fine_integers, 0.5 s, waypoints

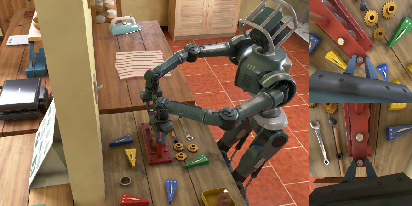R 611 -36 140, 1 0 -100, 97 22 1, 26. L 609 215 138, 0 1 -100, -61 79 1, 26. Base. Camera 875 1459 1269, -15 -80 -58, -98 18 1
61137,-3589,14043,19549,24532,77,2607,60889,21522,13801,-10097,29678,129,2608,0,0,0

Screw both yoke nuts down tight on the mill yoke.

61128,-3582,14076,4430,31061,-46,2607,60921,21557,13803,-23719,20464,81,2608,7,3,0
